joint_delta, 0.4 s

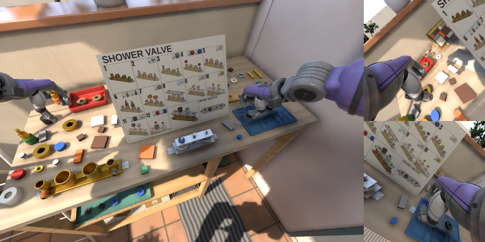R joints 129 61 -122 107 64 -34 38, 542 -234 81, 0 0 -100, 92 39 0, 7, tips 18 31 107, 18 62 108, 6 44 64, -10 42 57. L joints 75 85 -52 114 64 -55 36, 490 379 143, 0 0 -100, -100 -1 0, 52, tips 15 -13 124, 23 -80 125, 6 -80 126, -10 -40 66. Torso joints 396. Base. Head 0 52. Camera 173 0 489, 62 0 -78, 0 -100 0

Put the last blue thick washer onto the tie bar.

R447434558637307363776493t500506497i501492496m500501499r500501499 L501500500500501500499501t500500500m500501500r500500500 T499 B500500500
